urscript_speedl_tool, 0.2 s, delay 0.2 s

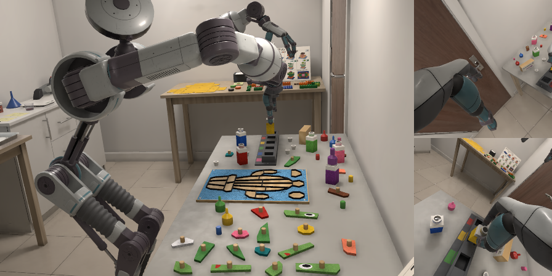R 242 439 1674, 0 100 -2, 17 2 99, 15, tips 22 33 153, 23 82 154, 8 56 78. L 340 203 2027, 0 100 0, -88 0 48, 119, tips 22 14 152, 30 -130 154, 6 -130 154. Base. Camera 557, -2 29 96, 100 8 0

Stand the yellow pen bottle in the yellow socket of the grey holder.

speedl(in_tool([0.000, 0.000, 0.000, 0.00, 0.00, 0.00]), a=5) # right
rq_move(255) # right
set_thumb([0.000, 0.000, 0.000]) # right
set_index([0.000, 0.000, 0.000]) # right
set_middle([0.000, 0.000, 0.000]) # right
speedl(in_tool([0.000, 0.000, 0.000, 0.00, 0.00, 0.00]), a=5) # left
rq_move(0) # left
set_thumb([0.000, 0.000, 0.000]) # left
set_index([0.000, 0.000, 0.000]) # left
set_middle([0.000, 0.000, 0.000]) # left
set_base([0.000, 0.000, 0.00])
